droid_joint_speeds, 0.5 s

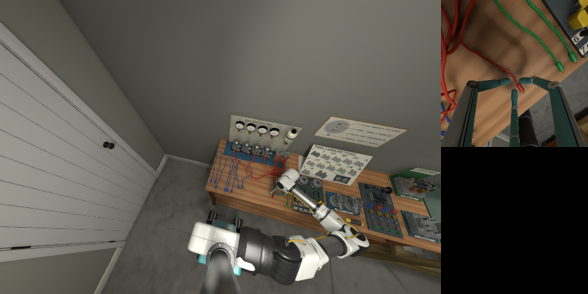R joints 41 64 -71 117 66 -80 -141, 409 -318 31, -11 3 -99, -97 -21 10, 23, tips 0 -18 200, 16 10 200, -16 9 200. Torso joints 535. Base. Camera 39 6 1184, 49 13 -86, 25 -97 -1

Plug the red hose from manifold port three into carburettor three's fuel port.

[-0.03, -0.02, -0.02, -0.05, -0.03, 0.04, -0.02, 0.93, 0.000, 0.014, 0.000, -0.008, -0.006, 0.000, 0.008, -0.007, 0.000, 0.000, 0.000, 0.000, 0.000]
